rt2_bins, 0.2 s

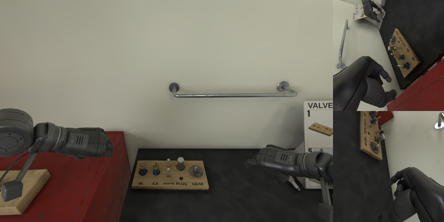R 540 -230 87, 43 -6 -90, 45 88 16, 47, tips 15 4 125, 15 88 125, 6 44 75, -10 40 67, -21 39 59. L 470 263 167, 56 12 -82, -21 98 0, 9, tips 15 -30 124, 15 -64 126, 7 -44 74, -10 -40 66, -21 -39 60. Base. Head 9 20. Camera 164 14 501, 87 14 -48, 15 -99 -2

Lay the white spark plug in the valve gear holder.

0 126 119 126 125 122 141 147 128 129 128 128 126 128 128 128 128 128 128 128 128 128 128 128 128 128 128 128 128 231 128 128 128 128 128 128 128 128 128 128 128 128 128 128 128 128 128 128 128 128
